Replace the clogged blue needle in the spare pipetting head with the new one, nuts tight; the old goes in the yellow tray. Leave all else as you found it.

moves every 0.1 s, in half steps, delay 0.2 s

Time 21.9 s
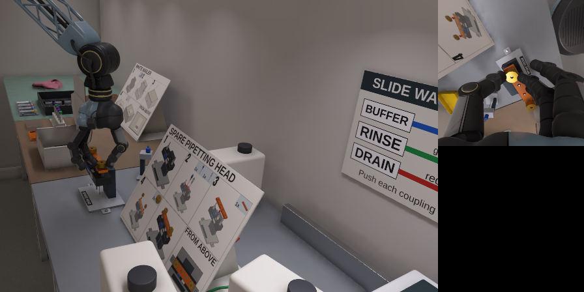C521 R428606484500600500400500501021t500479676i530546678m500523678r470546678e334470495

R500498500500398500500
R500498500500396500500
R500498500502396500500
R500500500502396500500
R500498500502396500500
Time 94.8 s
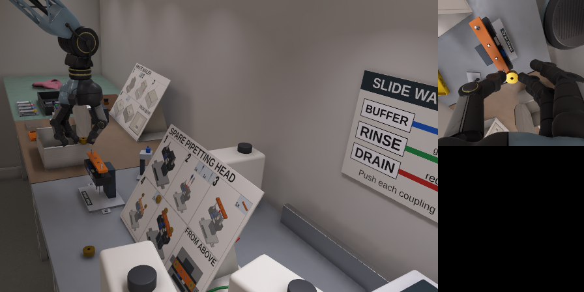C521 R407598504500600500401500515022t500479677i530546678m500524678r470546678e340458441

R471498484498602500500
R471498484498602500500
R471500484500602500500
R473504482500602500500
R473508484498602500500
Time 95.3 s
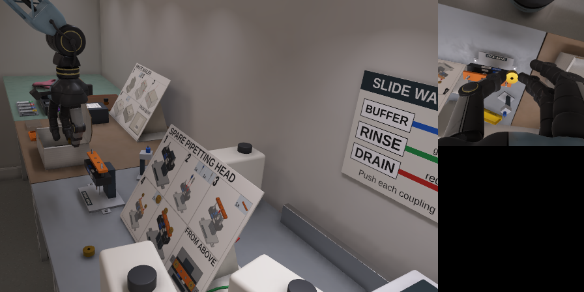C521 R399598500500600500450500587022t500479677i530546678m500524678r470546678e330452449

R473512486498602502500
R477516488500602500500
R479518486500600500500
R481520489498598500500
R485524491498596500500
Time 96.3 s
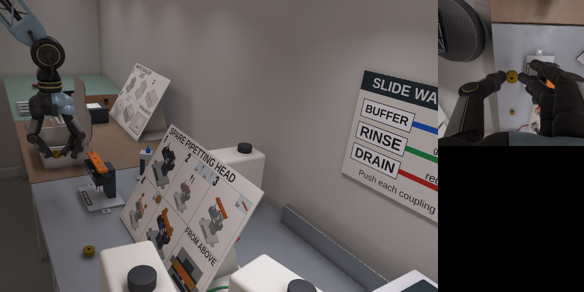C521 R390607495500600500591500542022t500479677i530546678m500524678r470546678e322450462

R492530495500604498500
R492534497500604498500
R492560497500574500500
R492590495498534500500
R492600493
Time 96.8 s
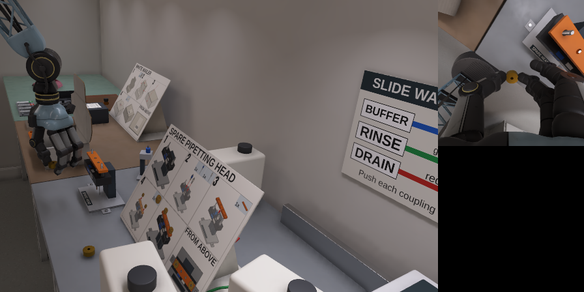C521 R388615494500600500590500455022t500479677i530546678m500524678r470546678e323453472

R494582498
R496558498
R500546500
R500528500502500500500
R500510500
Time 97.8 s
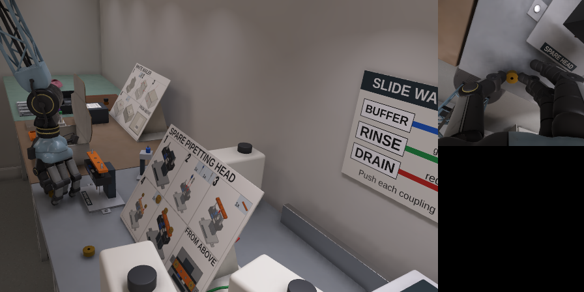C521 R387638493500600500586500449022t500479677i530546678m500524678r470546678e339465480

Rt500485497m500511499
Rt500488499m500507500
Rt500498500m500499500
Rt500503501m500497501
Rt500506501
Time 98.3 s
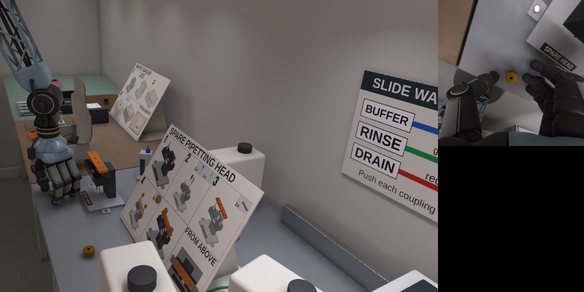C521 R387638493500600500586500449050t500461675i530546678m500534677r470546678e339465480

Rm500498500
hold
Rm500499500
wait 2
R500482500500502500500
R500462500500508500500
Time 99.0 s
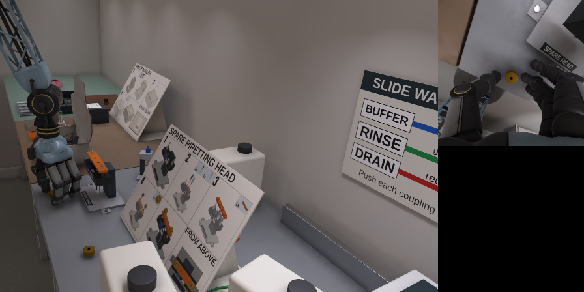C521 R387638493500600500586500449041t500467676i530546678m500531678r470546678e339465480

R502442500500526498500
R504434500500546498500
R504432500500558500500
R504440500498558502500
R502464500498538502500
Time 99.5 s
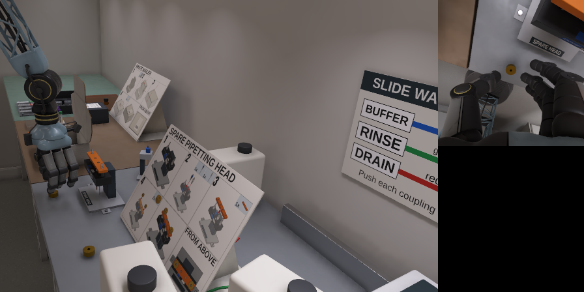C521 R387625493501600500569500428040t500467676i530546678m500531678r470546678e328458479

hold
R500500498
hold
hold
Rt500497501i500505501m500503501r500505501
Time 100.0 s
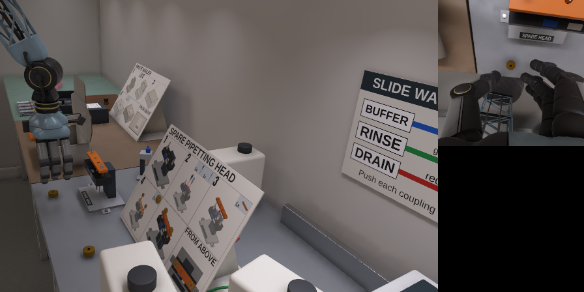C521 R388620493500600500556500417040t500467676i530546678m500531678r470546678e324456481

Rt500483505i500521502m500517504r500521502
Rt500461506i500545499m500538505r500545499
Rt500447500i500567482m500550500r500567482
Rt500458497i500550482m500544496r500550482
Ri500533481r500533481
Rt500486495i500516488r500516488
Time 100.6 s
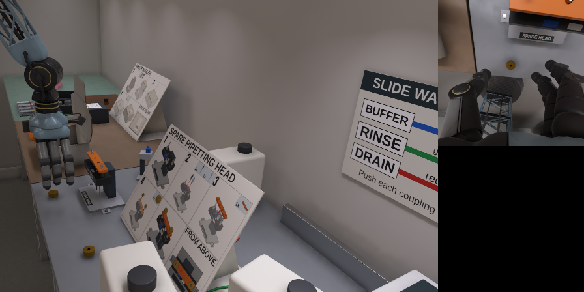C521 R388620493500600500556500417105t500436682i530590678m500564684r470589678e324456481

Ri500508494r500508494
Ri500504497m500501499r500504497
R500490500500508500500t500501499m500497499
R502472500500524500500t500506500m500493500
R502458500500536500500t500509500m500491500
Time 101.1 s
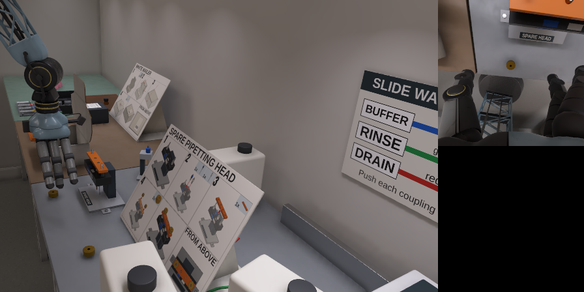C521 R388620493500600500556500417152t500409676i530624657m500590679r470624657e324456481

R504452500500542500500t500510500m500490500
R508452501500542500500t500510499m500490499
R512452501500542500500t500508499m500490499
R514454501498542500500t500507499m500490499
R518456501498542500500t500506500m500489500
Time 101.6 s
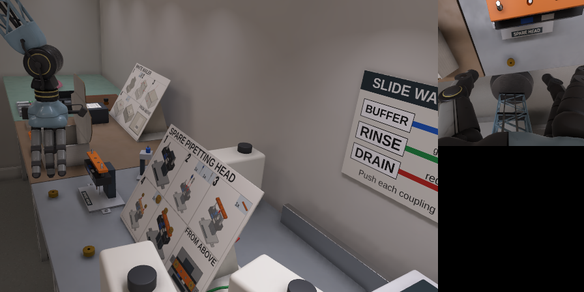C521 R389610493500600500527500404130t500422676i530625657m500575678r470625657e315452480

R522460502498542500500t500507500m500489500
R530464502500542500500t500507500m500489500
R536470503500542500500t500508500m500489500
R540476503500542500500t500508500m500488500
R544484503500540500500t500509500m500488499
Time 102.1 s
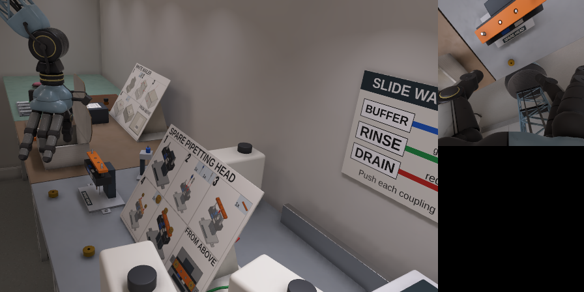C521 R394599494500600500490500401105t500431676i530625657m500559678r470625657e311451482

R546490503500540500500t500509500m500488494
R548496504500542500500t500509500m500488488
R548500504498542500500t500509500m500489485
R548504504500542500500t500509500m500490488
R548508504500542498500t500509497m500490493
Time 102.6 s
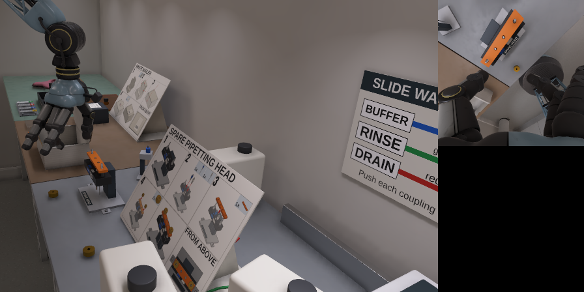C521 R404596494500600500458500409077t500441676i530625657m500541672r470625657e315454487

R544514501500542498500t500510492m500491497
R542520503500542498500t500511487m500497499
R536530503500542500500t500511484m500497500
R526538502500542500500t500511488m500498500
R514544501500532500500t500509493
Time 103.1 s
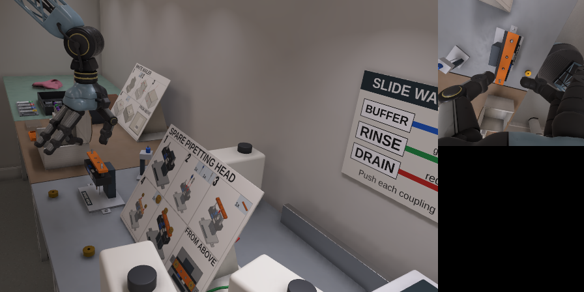C521 R416598495500600500428500431048t500456669i530625657m500528660r470625657e322462495

R506546500500516498500t500508498
R502544500t500504501
R500538498t500495504i500499501m500496499r500499501
R498524498500500500500t500502501i500500499m500500501r500500499
R500512498t500503500
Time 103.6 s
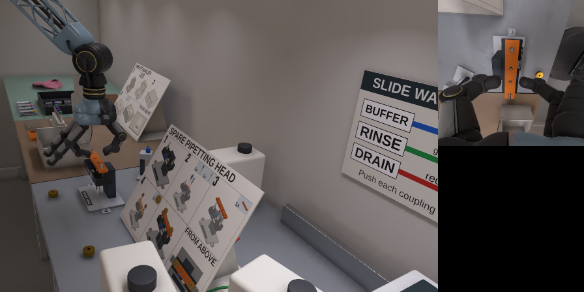C521 R420609496500600500414500449033t500470657i530625657m500526660r470625657e329469501

Rm500502501
Ri500505496m500501500r500505496
Ri500505496r500505496
Rt500501500i500504496m500498500r500504496
Rt500505500m500495500
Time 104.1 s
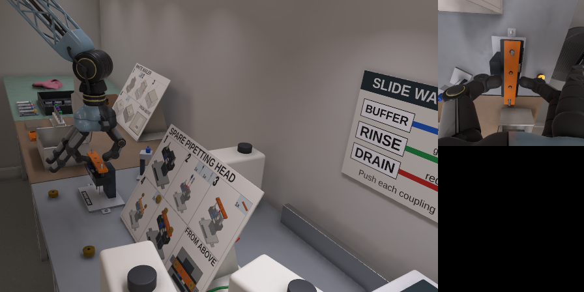C521 R420613495500600500414500449031t500471658i530621661m500526660r470621661e330471502

R498500502m500495500
Rm500495500
Rt500504500m500495500
Rm500495500
Rt500499499m500498499
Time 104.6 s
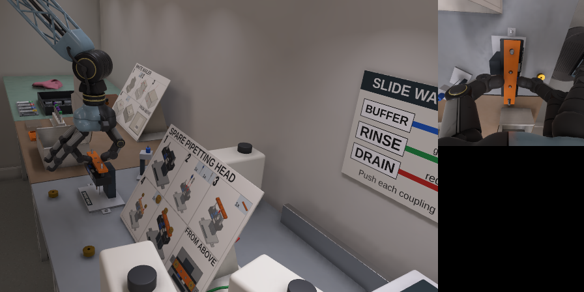C521 R420613496500600500414500449021t500476658i530624657m500520660r470624657e330471502

Rt500501498i500497503m500495497r500497503
Ri500495504r500495504
Rt500504498i500494505m500494498r500494505
Ri500493506m500495499r500493506
Ri500495504r500495504
Ri500494505r500494505
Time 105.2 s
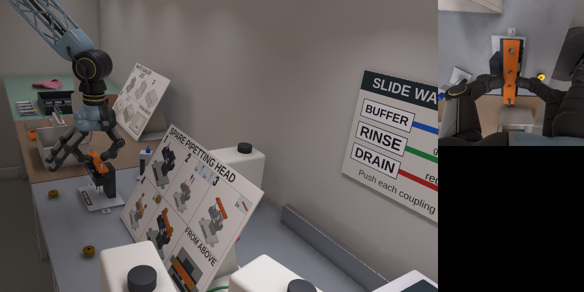C521 R420612496500600500414500449019t500476658i530619661m500518660r470619661e330471502

hold
hold
hold
hold
hold
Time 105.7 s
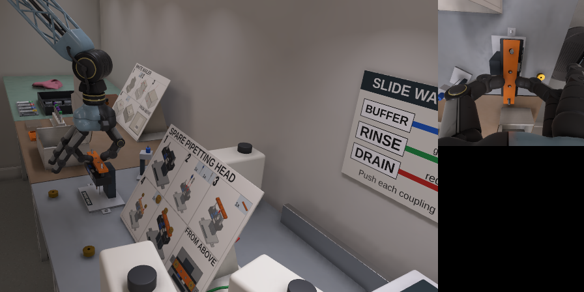C521 R420612496500600500414500449018t500476658i530613667m500518660r470613667e330471502

R502488500
R500476500
R500468500
R500468496t500505498i500499500m500493496
R501466484i500498501m500492496r500498501
R500466468i500497502m500491496
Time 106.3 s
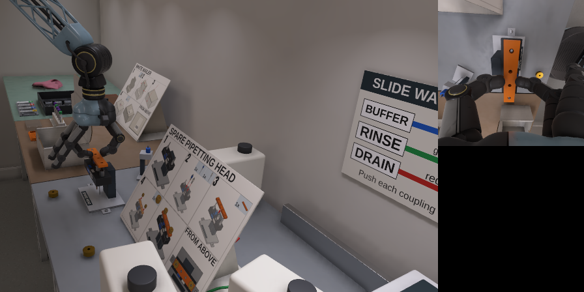C521 R419608496500600500414500449018t500476658i530613667m500518661r470613667e328469501

R499472436500500502500t500506497i500494504m500490495r500496502
R497482410498500504500t500506497i500493504m500492496r500494503
R496494389t500505498m500495498r500493504
R495500405498500504500t500500502i500518487m500502504r500517488
R498502446t500502503m500500505
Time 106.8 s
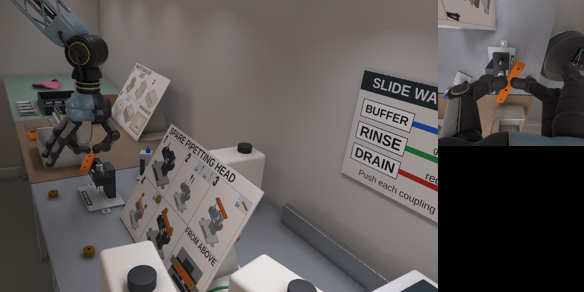C521 R419602479498600499414498449002t500483655i530605671m500508656r470606670e328464493

Rt500503503m500500504
Rt500505501m500497501
Rt500506500m500498500
Rt500505500
R498500506500504500500t500499500m500504500
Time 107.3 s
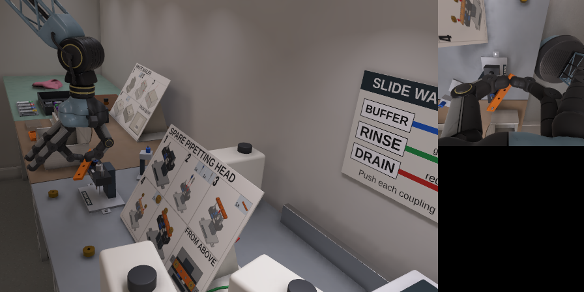C521 R419602472497600499414497449000t500487658i530624658m500508660r470624657e329464490

R495498520500512500500t500495499m500508499
R491498533500522500500t500491500m500510499
R489498543500526498500t500489500m500512500
R489500543500528498500t500488500m500511500
R487498541500528498500t500491500m500508500
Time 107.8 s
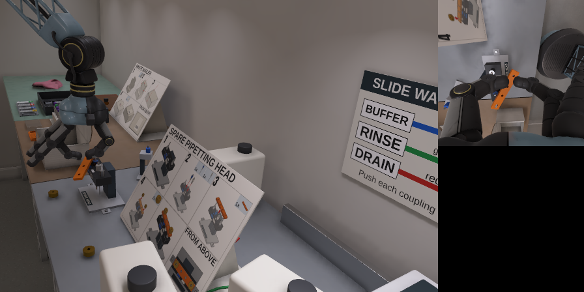C521 R417602478497600499408497460014t500481658i530624657m500518660r470624657e327464494

R489500543500526498500
R489500543500526498500
R489502543500528498500t500499500
R487506543500528498500
R489510541500526498500e479518545
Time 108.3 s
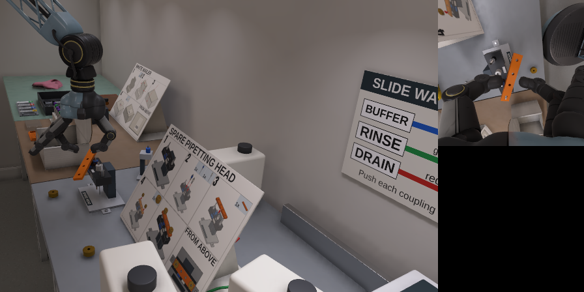C521 R414602488499600500401499483030t500472658i530624657m500525660r470624657e322465501

R489518533500524498500e482530557
R494520526500520500500e486534557
R497514512500512500500e493522534
hold
hold
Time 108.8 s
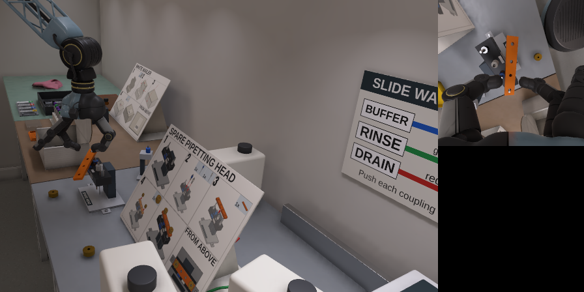C521 R412605496500600500400500502030t500472658i530624657m500525660r470624657e318470511

hold
R498514500e503516516
R498528498e504530532
R500534500e508530531
R500528500
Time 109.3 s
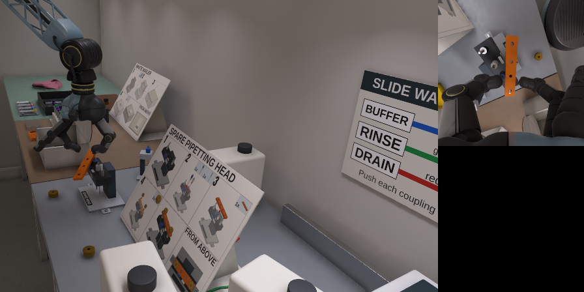C521 R412608496500600500400500502030t500472658i530624657m500525660r470624657e318474515

R500522498
R500518498
R500510500
hold
R500500500
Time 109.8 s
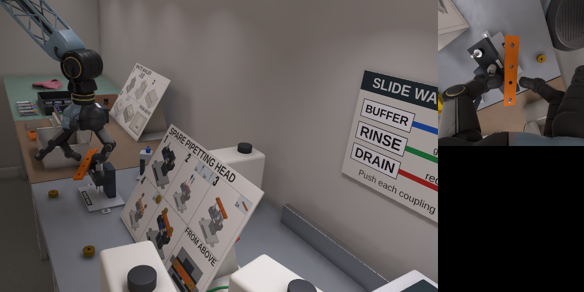C521 R412613496500600500400500502030t500472658i530624657m500525660r470624657e320477518

hold
hold
Rt500504500m500497500
Rt500506500m500495500
hold
Rt500504500m500495500
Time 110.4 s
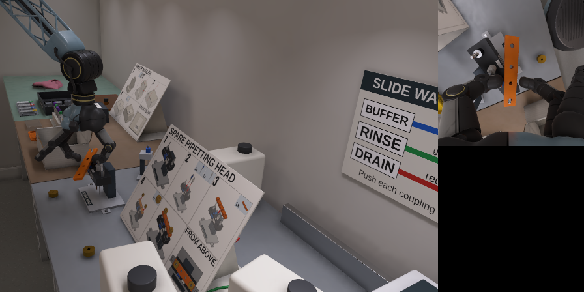C521 R412613496500600500400500502029t500473658i530624657m500525660r470624657e320477518

Rt500503500m500495500
Rm500495500
Rt500499499m500497498
Rt500503497i500497503m500492495r500496504
Rt500506496i500493506m500488493r500493506
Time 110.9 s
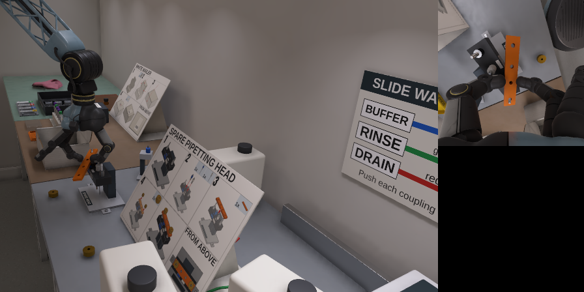C521 R412613496500600500400500502019t500478658i530624657m500520661r470624657e320477518

Rt500508496i500493506m500488494r500493506
Rt500507498i500492506m500491497r500492506
Rt500499503i500506495m500504505r500506495
Rt500500503m500504506
Rt500502503m500501505
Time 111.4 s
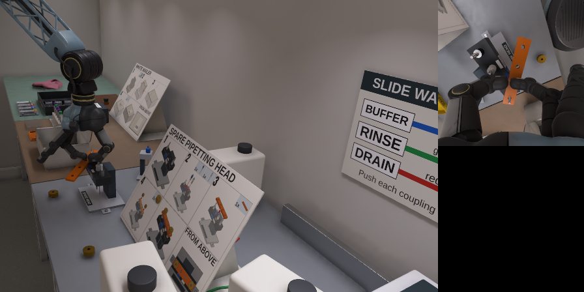C521 R412613496500600500400500502000t500484655i530616664m500506654r470616664e320477518

Rt500505501
Rt500505500m500496500
Rt500505500
Rt500501499i500501499
Rt500501499i500499501m500497498r500498502
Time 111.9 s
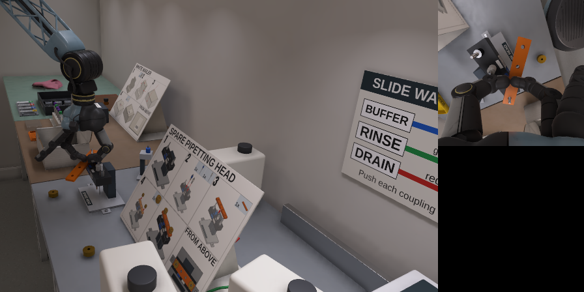C521 R412613496500600500400500502000t500487658i530624658m500508660r470625657e320477518

Rt500501499i500496503m500496498r500495504
Ri500495504r500494505
Rr500495504
Ri500494505r500494504
Ri500494505r500494504
R500498500i500495504
R500484500t500497500i500500499m500503500r500501499
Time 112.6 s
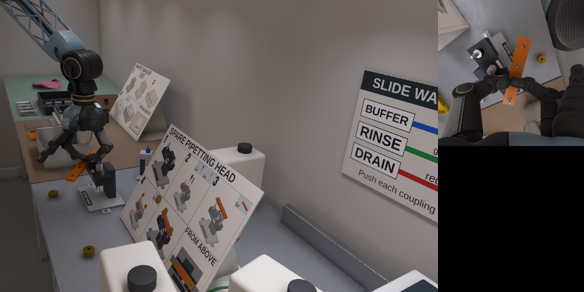C521 R412613496500600500400500502000t500488658i530617664m500507660r470616664e320477518

R500468500t500489502i500507494m500512501r500507495
R500458500t500484501i500510492m500519500r500510493
R500460500500498500500t500486501i500510492r500509493
R500470498500480500500
R502480496500460500500t500496499
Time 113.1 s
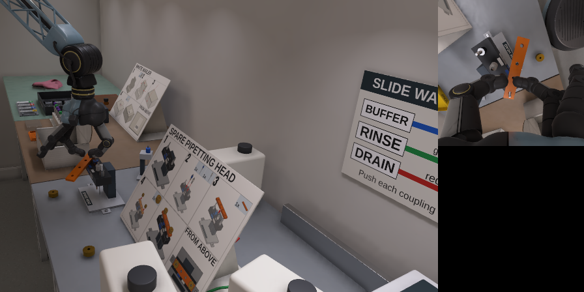C521 R412607496500600500400500502020t500477659i530622660m500520660r470621660e317474516

R505490492502434500500
R507494490502414500500m500501500
R507494488502404500500
R505494488502402498500
R505498488502402498500
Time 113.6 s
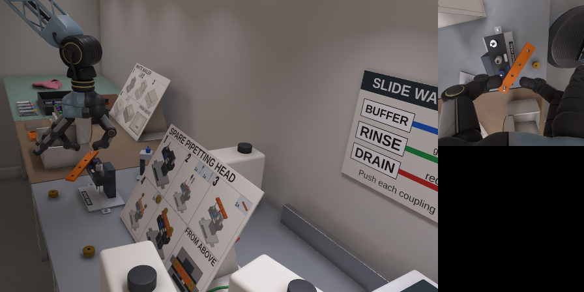C521 R413603495500600501408500461032t500471658i530624658m500527660r470624657e319469509

R505496486504404498500
R507498486504404498500
R507498486504404496500
R505498486504404494500
R503498486504406494500
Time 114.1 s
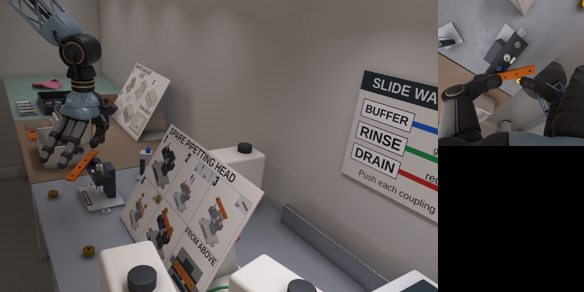C521 R415603491501600503477503403033t500471658i530624658m500527660r470624657e324461491

R501498486504408494500
R501500486504408494500
R501498486504408494500
R499498484505408492500e510488453
R497500486505408492500
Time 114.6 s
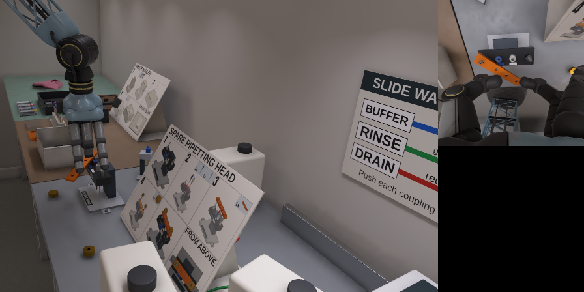C521 R415602488502600507556504417033t500471658i530624658m500527660r470624657e328457477

R495500488505408490500
R495500488505408490500
R493500485505408488500
R493500489505408488500
R491500489505408486500
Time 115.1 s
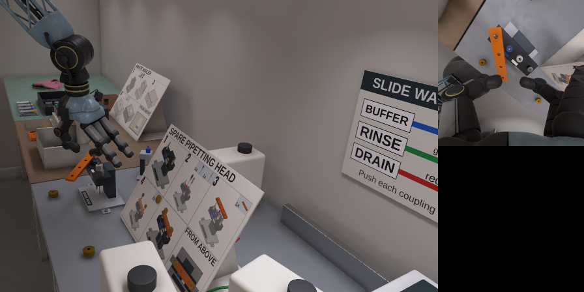C521 R414602485502599511599499484033t500471658i530624658m500527660r470624657e330454465

R489502491505410486500
R489502491503410484500
R488502493503410484500
R488504493503408484500
R489504491501408482500
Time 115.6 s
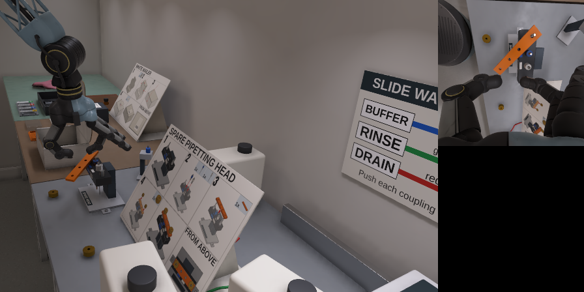C521 R412603483504599516580487559033t500471658i530624658m500527660r470624657e330452453

R488504493502408480500
R488504495502406480500
R488508495502406480500
R490508493502406480500e507504458
R490508495500404478500e507506458
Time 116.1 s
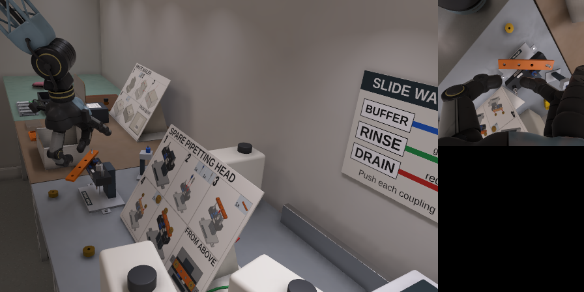C521 R409604481505598520509479597033t500471658i530624658m500527660r470624657e331452441

R490510497500402478500
R492514495498400476500
R494514496498400476500
R494512500498404476500
R498512500498414480500
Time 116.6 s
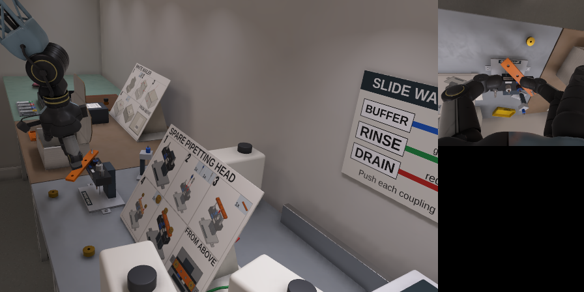C521 R407607480505597523436486575033t500471658i530624658m500527660r470624657e333454432

R498518500499440486500
R500524500499468492500
R498520500500488496500
R500510500
hold
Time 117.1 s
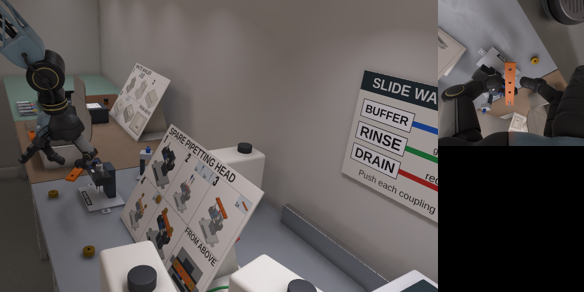C521 R406611480505597524402500522033t500471658i530624658m500527660r470624657e338458422

R500500500
hold
R500506500
R500522500
R500536500500502500500
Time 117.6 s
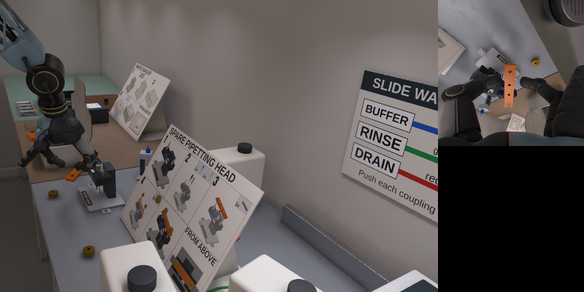C521 R406612480506597524402500521033t500471658i530624658m500527660r470624657e338458422

R496538502500506500500
R490528503500512500500
R479514506500520500500
R473504510500526500500
R471500514500528500500
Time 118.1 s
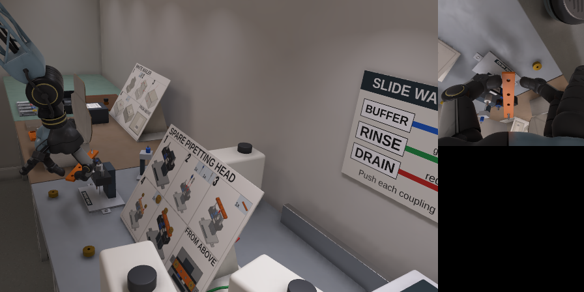C521 R405620480507597524404500527033t500471658i530624658m500527660r470624657e343461423

R473498516498528500500
R477500518498530500500
R476498520500530500500
R478498520500530500500
R480498521500528500500
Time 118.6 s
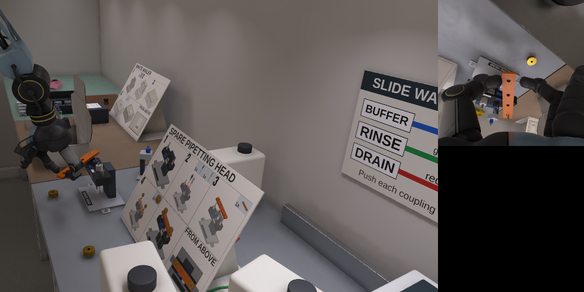C521 R399620484513597521413500550033t500471658i530624658m500527660r470624657e338457433

R484496525498528500500
R492496527500526500500
R504494532500522500500
R516492533500514500500
R528490534498504502500
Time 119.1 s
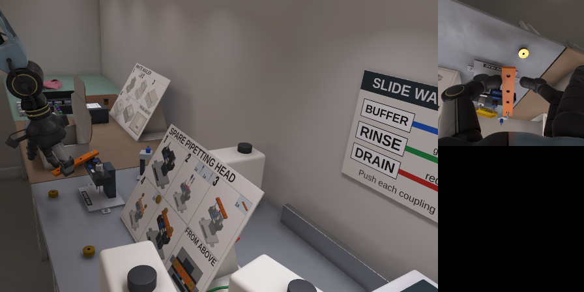C521 R396619491518597518429500571033t500471658i530624658m500527660r470624657e332453448

R534488533498496500500e508508523
R534490529500494500500e511508517
R526492522
R515494511
hold
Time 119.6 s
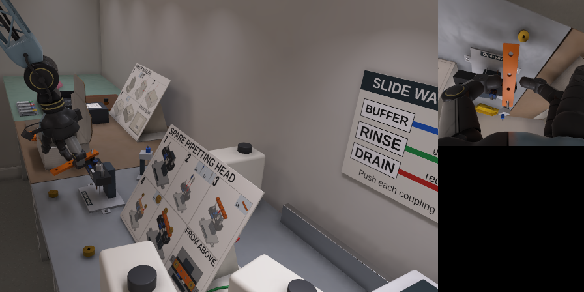C521 R403616499517597517429500571033t500471658i530624658m500527660r470624657e334455453

hold
hold
R500502498t500502500m500499500
R500502496t500505500m500495500
Rt500505500
Rt500504500m500495500
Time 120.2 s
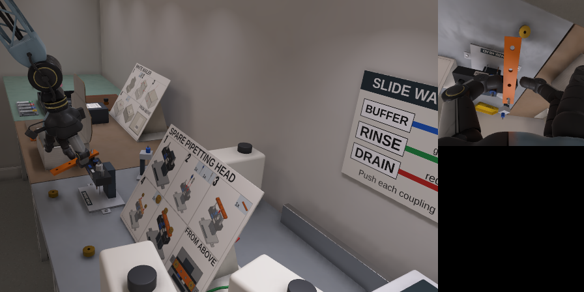C521 R404616499517597518429500571030t500472658i530624658m500526660r470624657e334455453

Rt500503500m500495500
Rm500495500
Rt500499499i500500499m500498499
Rt500503497i500498502m500493496r500496504
Rt500507496i500494505m500488493r500493506
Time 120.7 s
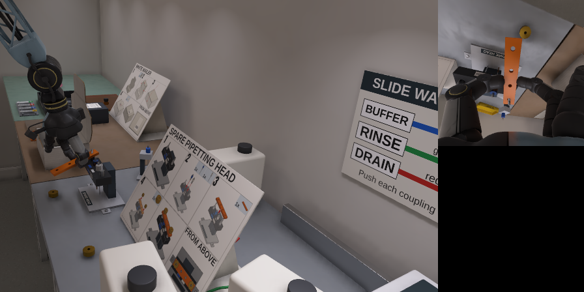C521 R404616499517597518429500571022t500476658i530624658m500520661r470624657e334455453

Rt500508496i500492506m500487493r500493506
Rt500507498i500492506m500490496r500492506
Ri500492506m500489495r500492506
Rt500508497i500492505m500488495r500492506
Ri500493504r500492505
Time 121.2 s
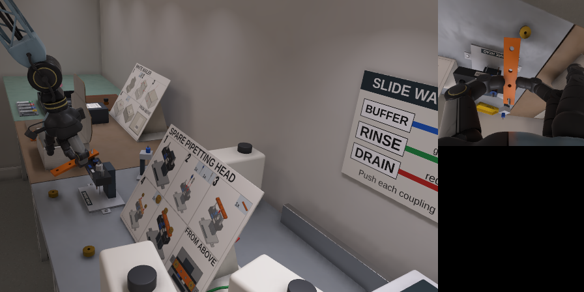C521 R404616499518597517429500571019t500477657i530613667m500519659r470615665e334455453

hold
R500498500498500504500i500494503m500487494r500495503
R500494500491500509500t500508496i500493504m500486493r500494504
R500490498485500513500t500510496i500492504m500485493r500493504
R500488500483500515500i500493503r500495503
